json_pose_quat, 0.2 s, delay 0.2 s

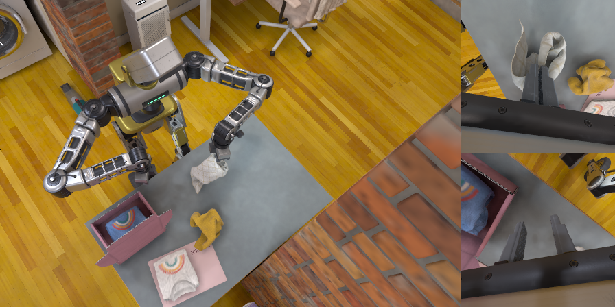R 307 -179 137, 0 0 -100, -80 60 0, 36. L 410 105 183, 5 -10 -99, 94 -32 8, 2. Base. Camera 874 -293 1546, -30 30 -90, 57 82 8
{"right": {"position": [0.307, -0.179, 0.137], "rotation": [0.000, 0.446, -0.895, -0.002], "gripper": 0.036}, "left": {"position": [0.410, 0.105, 0.183], "rotation": [0.058, 0.814, 0.578, -0.009], "gripper": 0.002}, "base": [0.000, 0.000, 0.000]}

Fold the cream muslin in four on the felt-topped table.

{"left": {"position": [0.418, 0.139, 0.247], "rotation": [0.094, 0.781, 0.618, -0.012], "gripper": 0.000}}
